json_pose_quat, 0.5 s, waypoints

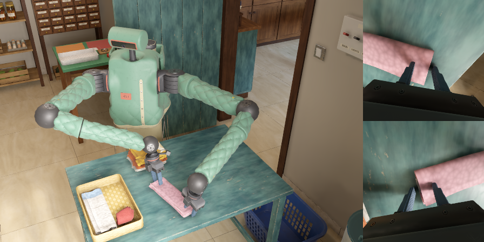R 640 170 20, 19 15 -97, 75 61 25, 43. L 840 335 19, -18 -15 -97, 76 60 -23, 44. Base. Camera 2047 321 1282, -84 -2 -54, -1 100 -1
{"right": {"position": [0.640, 0.170, 0.020], "rotation": [0.053, 0.427, 0.896, 0.112], "gripper": 0.043}, "left": {"position": [0.840, 0.335, 0.019], "rotation": [0.049, -0.431, -0.894, 0.106], "gripper": 0.044}, "base": [0.000, 0.000, 0.000]}

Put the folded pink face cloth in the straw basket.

{"right": {"position": [0.643, 0.173, 0.016], "rotation": [0.052, 0.428, 0.896, 0.112], "gripper": 0.032}, "left": {"position": [0.837, 0.333, 0.016], "rotation": [0.050, -0.432, -0.894, 0.109], "gripper": 0.030}, "base": [0.000, 0.000, -0.001]}
